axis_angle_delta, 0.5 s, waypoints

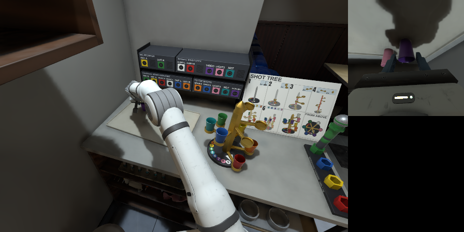R 843 240 57, 61 -10 -79, 16 99 0, 54. Base. Head -6 39. Camera 9 141 621, 77 -8 -63, -11 -99 0

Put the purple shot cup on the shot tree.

position: 0.0 0.0 0.1; rotation: 0.50 -0.83 0.24 0.1; gripper: 4.0
base: 0.0 0.0 0.0
head: -0.4 0.0
